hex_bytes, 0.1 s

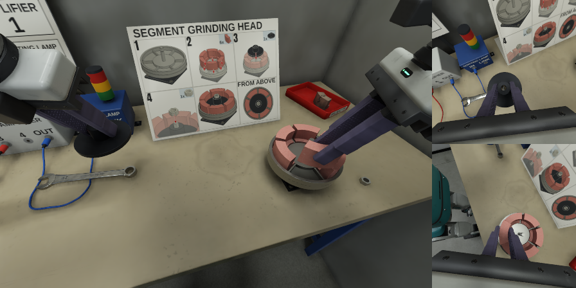R 196 242 219, -36 93 10, 27 0 96, 25. L -221 217 252, 2 89 46, 100 0 -5, 34. Base. Head -3 46. Camera 1227, 0 72 70, 100 0 0

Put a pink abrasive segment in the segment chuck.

7C77FD87E8087FF7EFFFF800800800800800800FFF800800800800800
